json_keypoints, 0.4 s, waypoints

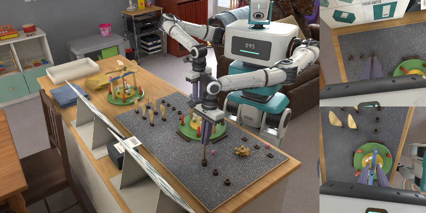R 390 -140 174, 2 0 -100, -96 26 -2, 26. L 628 53 146, 12 -3 -99, -26 -96 0, 6. Base. Camera 1406 550 889, -62 -59 -52, -66 75 -7
{"right": {"points": [387.9, -140.3, 294.4, 412.0, -146.5, 174.8, 367.8, -134.4, 174.1]}, "left": {"points": [614.0, 56.8, 265.2, 624.8, 40.4, 146.1, 631.7, 66.0, 146.1]}, "base": [0.0, 0.0, 0.000]}

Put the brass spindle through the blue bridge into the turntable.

{"right": {"points": [381.9, -156.9, 324.7, 411.9, -164.5, 205.2, 356.1, -149.3, 204.2]}, "left": {"points": [613.1, 56.6, 291.2, 624.7, 43.2, 172.1, 630.0, 62.8, 172.1]}}
